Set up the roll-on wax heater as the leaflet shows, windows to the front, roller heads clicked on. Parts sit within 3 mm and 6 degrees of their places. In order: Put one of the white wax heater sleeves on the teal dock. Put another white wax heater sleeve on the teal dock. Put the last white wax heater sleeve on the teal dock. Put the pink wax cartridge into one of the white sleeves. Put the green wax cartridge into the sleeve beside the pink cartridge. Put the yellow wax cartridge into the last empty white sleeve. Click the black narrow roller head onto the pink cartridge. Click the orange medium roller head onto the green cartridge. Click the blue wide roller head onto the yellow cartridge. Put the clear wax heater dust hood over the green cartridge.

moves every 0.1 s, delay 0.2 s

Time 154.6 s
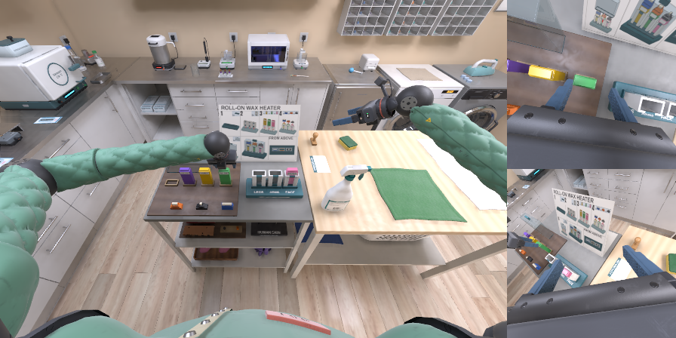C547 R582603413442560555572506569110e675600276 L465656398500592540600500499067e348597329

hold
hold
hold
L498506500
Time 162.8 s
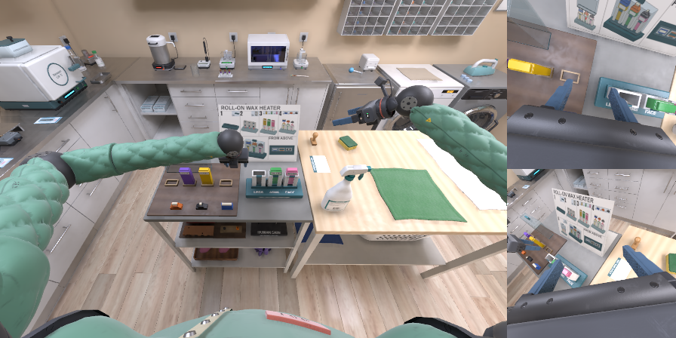C547 R581603413442560555572506569110e675600276 L475652396501592540600500499068e354597335

L444505501
L447508502499500500500
L460512503
L477513503
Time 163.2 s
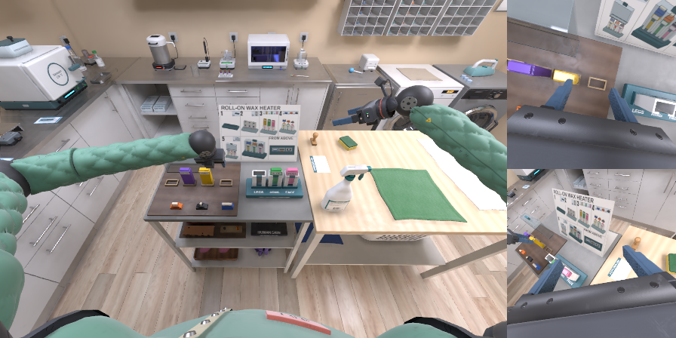C547 R582603413442560555572506569110e675600276 L452654398501592540600500499068e338591321

L490509502
hold
hold
hold
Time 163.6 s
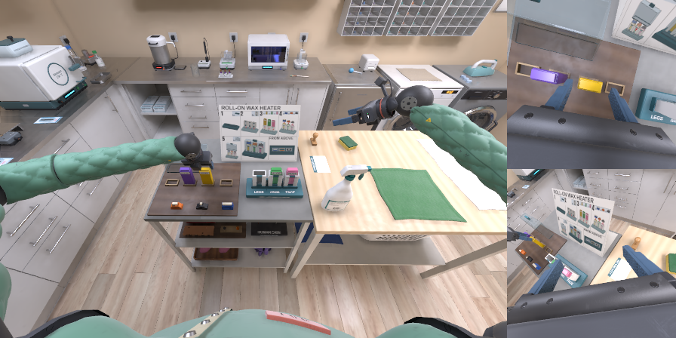C547 R582603413442560555572506569110e675600276 L441659399501592539600499499068e332590315

hold
L499505500
L499513501501500500500
L499517502
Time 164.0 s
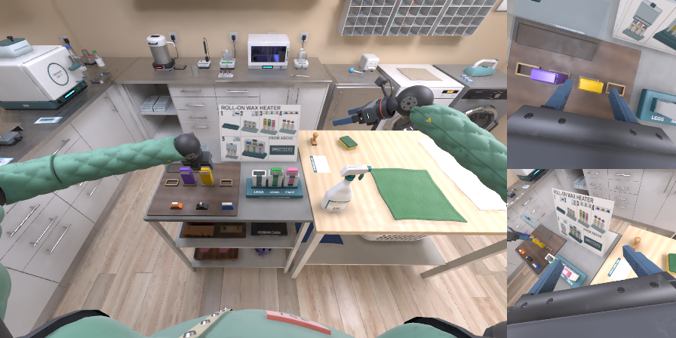C547 R582603413442560555572506569110e675600276 L440659399501592539600500499068e331590314

L499515502e507505506
L500509501
L500505500
hold
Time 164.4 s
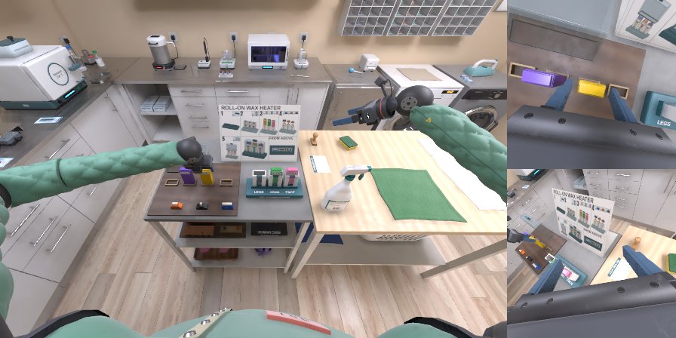C547 R582603413442560555572506569110e675600276 L440665400501592540600500499068e333593315

L499499499
L499498499500501500471
hold
L499499499500500500500
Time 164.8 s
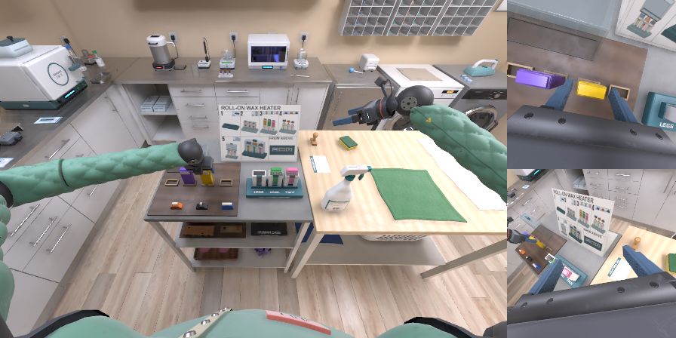C547 R582603413442560555572506569110e675600276 L440667401501592540600500499068e333593315

hold
hold
hold
hold
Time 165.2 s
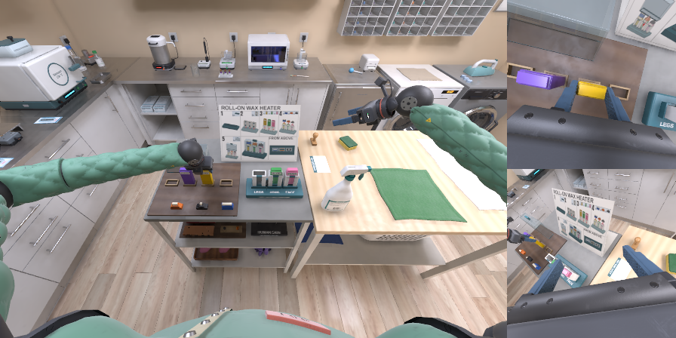C547 R582603413442560555572506569110e675600276 L440667401501592540600500499050e333593315

hold
L499491499
L501482499
L511474498
R499498498 L523471496
L536470495
L542470495e528500532
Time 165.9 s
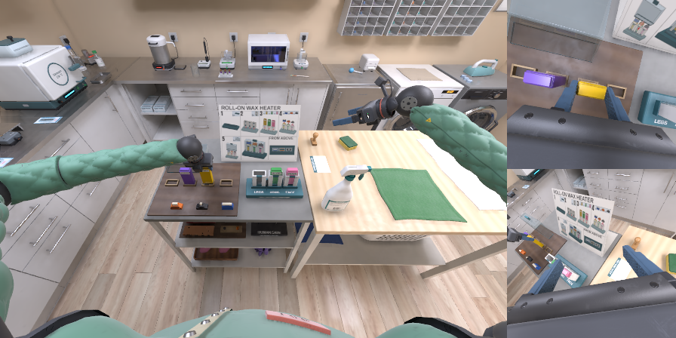C547 R582603413442560555572506569110e675600276 L442661401501592540600500499050e333591316

L545473495e531499534
L546474495
L547474494
L546475494
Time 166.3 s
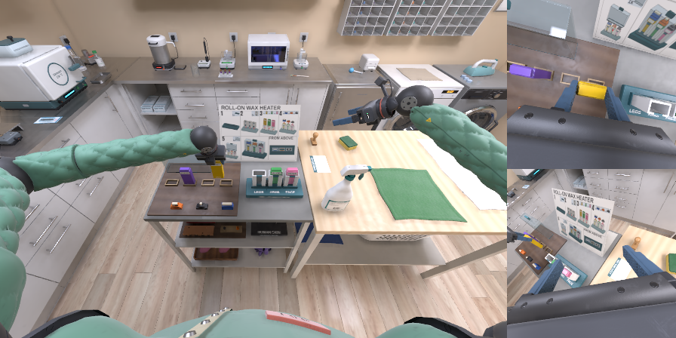C547 R582603413442560555572506569110e675600276 L458649399500592540600500499050e342591327

L546476494
L546478494e541500531
L547480494e543499530
L547483494e545500528
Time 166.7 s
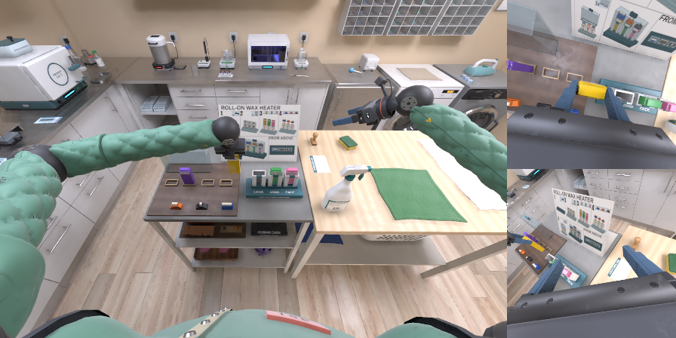C547 R581603413442560555572506569110e675600276 L478640397500592540600500499050e356592339

L542492495
L534500496
L520506496
L507508497
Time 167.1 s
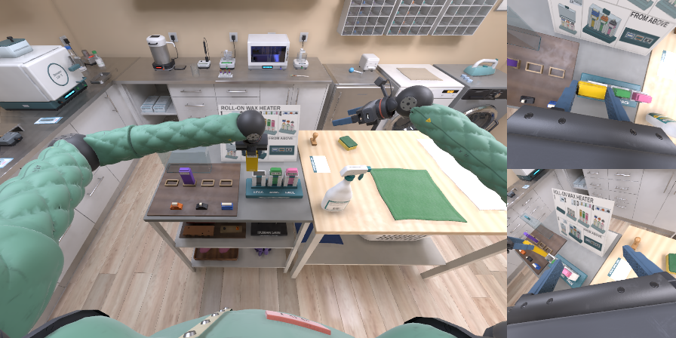C547 R581604412442560555572506569110e674600275 L497634395500592540600500499050e373592349

L499506498
hold
hold
hold
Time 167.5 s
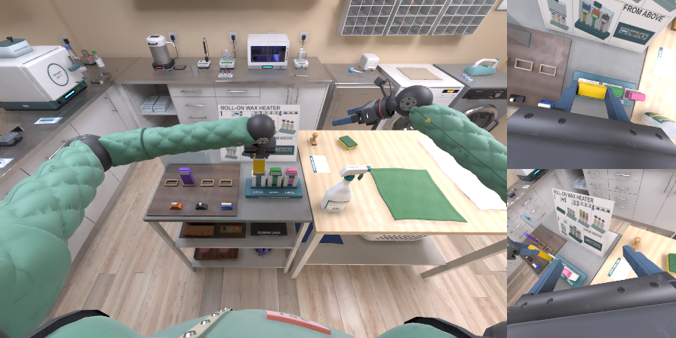C547 R581604412442560555572506569110e674600276 L502637394500592540600500499050e377594351

hold
hold
L499501499
L499505499
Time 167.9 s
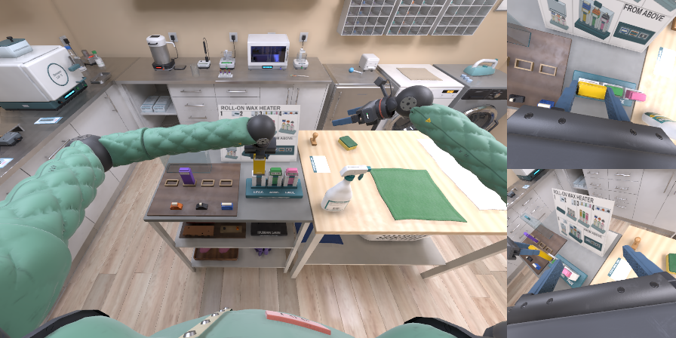C547 R581604412442560555572506569110e674600275 L503637394501592540600500499050e378594351

L499509499
L499511499
L499518499
L499526498
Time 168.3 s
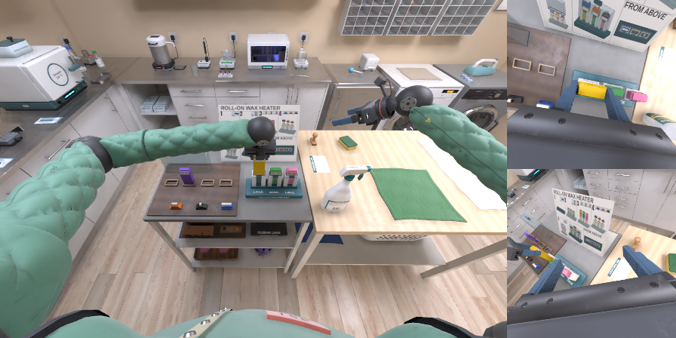C547 R581604412442560555572506569110e674600276 L503640394501592540600500499050e378596351

L499532498
L499532499e505513497
L499527499
L499519498
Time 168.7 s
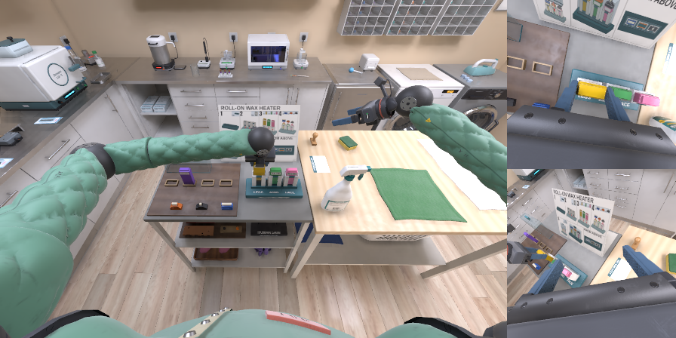C547 R581604412442560555572506569110e674600276 L503650394501592540600500499050e378601349

L499511498
L499505499
L499502499
hold
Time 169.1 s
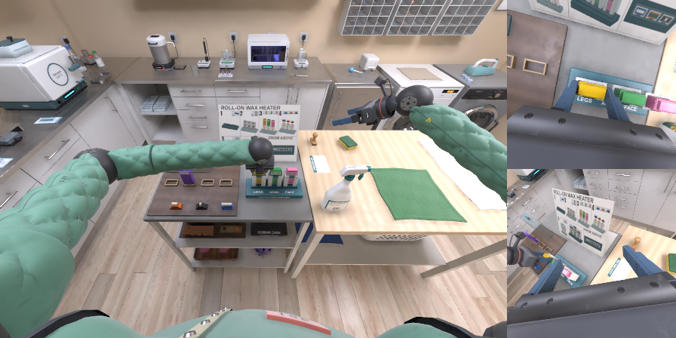C547 R581603412442560555572506569110e674600276 L503660394501592540600500499050e378604347

L499500499499500500500
hold
hold
L499498499500500500500
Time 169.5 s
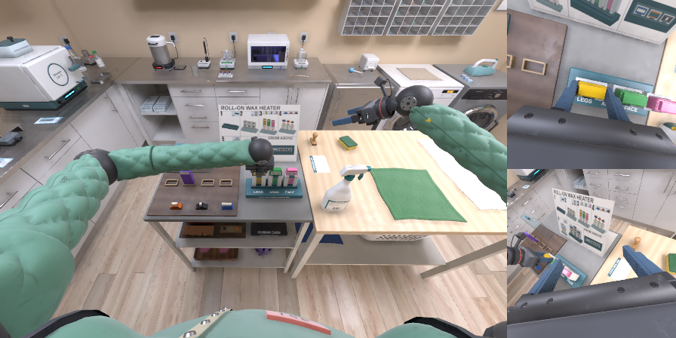C547 R581603413442560555572506569110e674600276 L503660394501592540600500499050e378605347

hold
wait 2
L499499499500500500511
hold
hold
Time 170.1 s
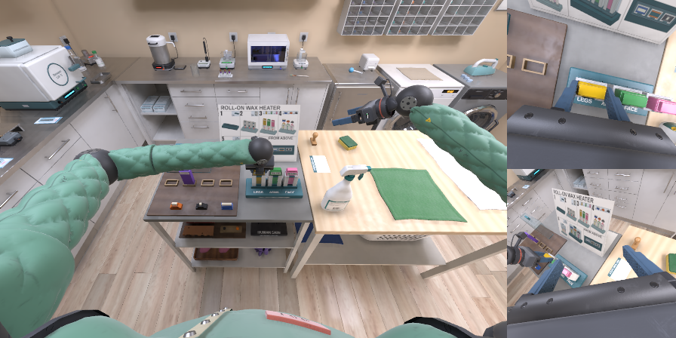C547 R581603412442560555572506569110e674600276 L503660394501592539600500499050e378604347

hold
L499498499
L499491498
L498482497
L490475494
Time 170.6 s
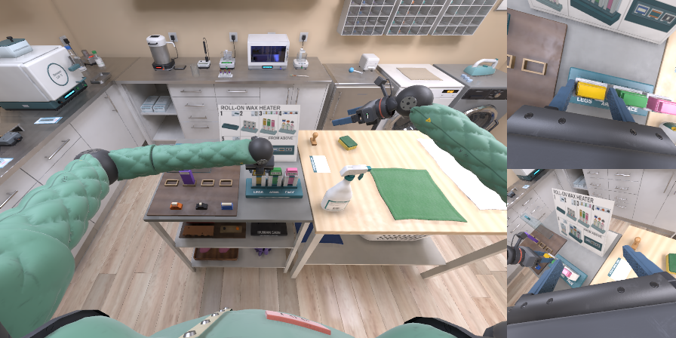C547 R581603413442560555572506569110e674600276 L503660394500592539600500499061e378604347

L480472490500500500509
L466481484
L456496478
L452509476e459498474
